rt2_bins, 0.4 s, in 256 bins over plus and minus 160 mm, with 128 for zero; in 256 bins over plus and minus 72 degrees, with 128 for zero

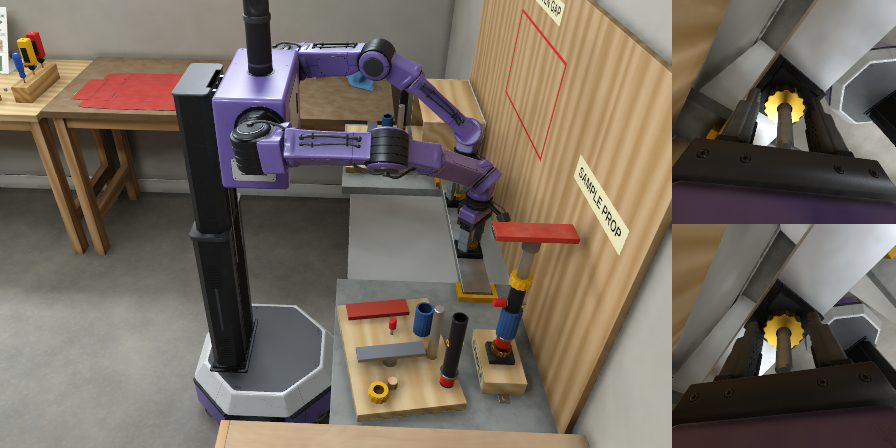R 616 -122 858, 0 0 -100, -66 -75 0, 53. L 618 119 858, 0 0 -100, -88 -47 0, 53. Base. Camera 283 -1321 1808, -2 80 -60, 100 4 1

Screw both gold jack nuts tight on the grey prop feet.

0 128 128 128 128 128 129 224 128 128 128 128 128 128 251 128 128 128
